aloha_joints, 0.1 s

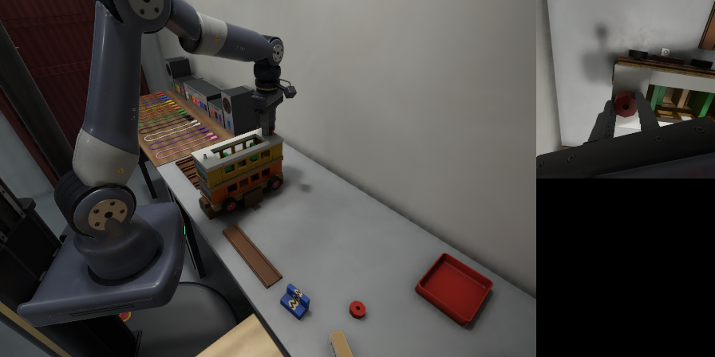R joints -38 34 74 0 72 75, 449 300 215, 0 0 -100, -61 -79 0, 31. Torso joints 457. Base. Camera 337 -426 594, 12 78 -62, 99 -16 -2
[-0.655, 0.596, 1.285, -0.001, 1.261, 1.307, 0.28, 0.457, 0.000, 0.000, 0.000]

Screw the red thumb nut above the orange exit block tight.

[-0.656, 0.597, 1.283, 0.000, 1.264, 1.797, 0.20, 0.457, 0.000, 0.000, 0.000]
